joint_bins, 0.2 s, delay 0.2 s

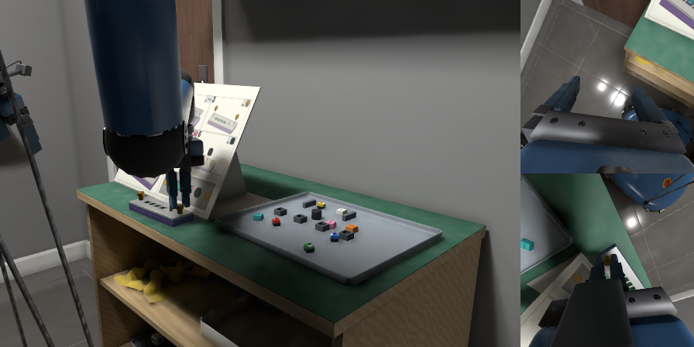R joints -24 7 97 0 -104 161, 443 -55 50, 0 0 -100, -68 73 0, 14. L joints 20 -8 127 0 -91 150, 445 350 148, 44 16 -88, -12 -96 -24, 94. Torso joints 705. Camera -311 -495 329, 91 32 -25, 33 -94 0

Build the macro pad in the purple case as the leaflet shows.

128 128 128 128 128 129 79 128 128 128 128 128 128 255 128
